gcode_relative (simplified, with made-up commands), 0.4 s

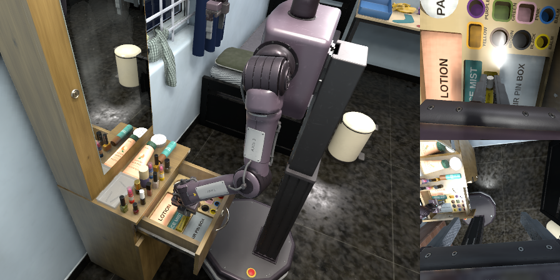R 392 -209 1241, 0 0 -100, 0 -100 0, 110. L 273 229 611, 0 -17 -99, -100 0 0, 12. Base. Camera -35 886 1730, 25 -69 -68, -91 -41 8

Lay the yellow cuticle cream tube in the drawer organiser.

T2 G91 G1 X-1.0 Y-0.5 Z-3.0 A0.0 B0.0 C0.0 S7.9
